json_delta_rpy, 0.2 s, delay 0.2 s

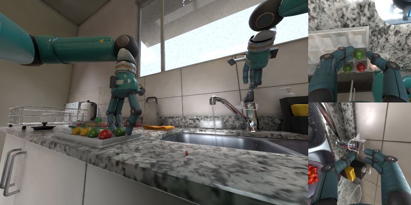R 717 -111 372, 82 0 -57, 57 -1 82, 21, tips 0 -20 145, 12 19 147, -12 19 147. L 371 251 202, 0 0 -100, -16 -99 0, 30, tips 0 25 146, 12 -20 146, -12 -24 148. Base. Head 29 -9. Camera 165 41 227, 86 48 15, 49 -87 0

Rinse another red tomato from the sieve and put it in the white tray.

{"left": {"position": {"x": 0.0, "y": 0.0, "z": 6.4}, "grip": 0.25}}
